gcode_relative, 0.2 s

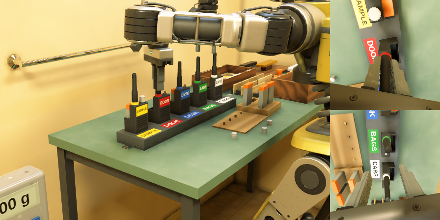R 434 -52 1035, 3 0 -100, 96 29 2, 48. L 424 205 954, -1 0 -100, 94 -35 -1, 16. Base. Camera -425 1123 1276, 63 -71 -31, -75 -67 0

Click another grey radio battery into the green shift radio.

T1 G91 G1 X-22.7 Y-38.1 Z-20.7 A-1.4 B-2.4 C21.0 S57.8
T2 G91 G1 X-0.4 Y0.1 Z-0.1 A-0.2 B-0.1 C-24.6 S0.5
